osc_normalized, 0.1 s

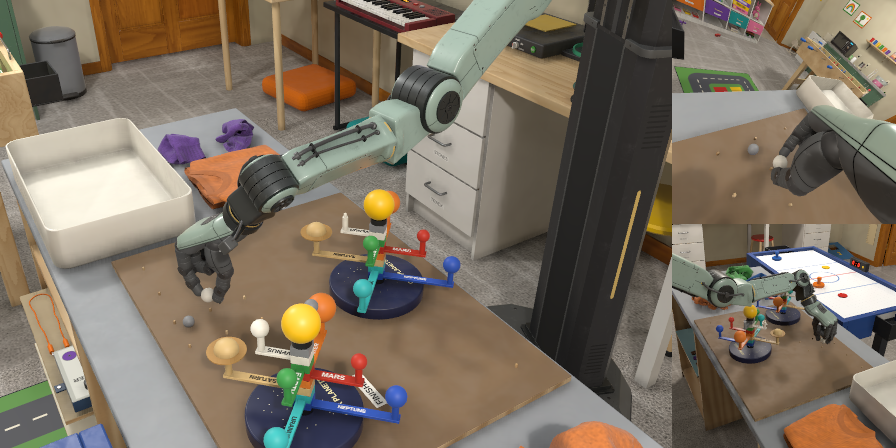R 760 300 816, 1 0 -100, 80 -60 0, 8, tips 20 38 148, 21 77 150, 8 52 82, -13 49 73. Base. Camera 691 1274 1543, -13 -84 -53, -99 16 0

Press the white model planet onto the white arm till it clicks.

[0.001, 0.001, 0.006, 0.000, 0.000, 0.000, 1.00, 0.000, 0.000, 0.000, 0.000, 0.000, 0.000, 0.000, 0.000, 0.000, 0.000, 0.000, 0.000, 0.000, 0.000, 0.000]
